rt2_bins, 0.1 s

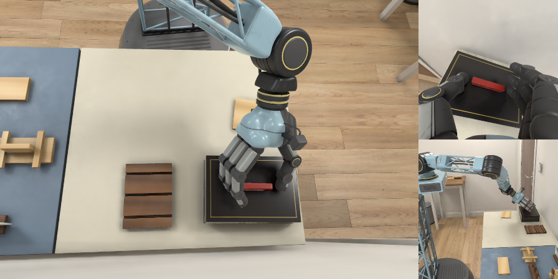R 860 85 97, 74 -13 -66, 3 -97 23, 86, tips 0 -56 176, 30 54 178, 0 54 178, -30 56 178. Camera 939 -83 703, -31 12 -94, 16 98 7

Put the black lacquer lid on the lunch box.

0 126 128 140 128 128 128 93 128 125 128 128 131 128 128 131 128 128 131 128
